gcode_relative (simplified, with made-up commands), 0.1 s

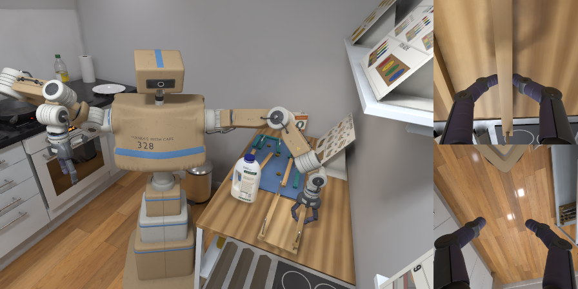R 294 -311 257, 1 0 -100, 80 61 0, 62, tips 0 -40 146, 0 39 147. L 401 586 61, -2 -1 -100, 56 83 -1, 15, tips 0 15 144, 0 -16 146. Base. Camera 1079 56 837, -85 17 -50, 16 98 7

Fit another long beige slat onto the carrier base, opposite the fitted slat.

T2 G91 G1 X0.4 Y-0.1 Z-10.3 A0.0 B0.0 C0.0 S0.6
